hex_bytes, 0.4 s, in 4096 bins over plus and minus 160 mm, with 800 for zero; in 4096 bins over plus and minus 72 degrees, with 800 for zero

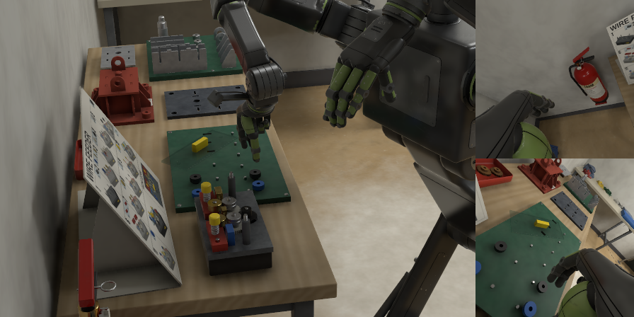R -3 785 1515, 4 100 0, -25 1 97, 53, tips 15 2 125, 24 70 126, 6 70 125, -10 40 66, -21 39 60. L 169 488 1067, 0 100 0, 85 0 53, 96, tips 15 12 123, 21 -106 124, 4 -106 125, -13 -107 122, -28 -104 102. Base. Camera 1766, -2 47 88, 100 4 0

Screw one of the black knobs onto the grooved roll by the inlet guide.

7619CCA917FD82A7E8A0C7F68C580380080080080080080080E7FF8008008008008097FC800800800800000800800800800800800800800800800800800800800800800800800
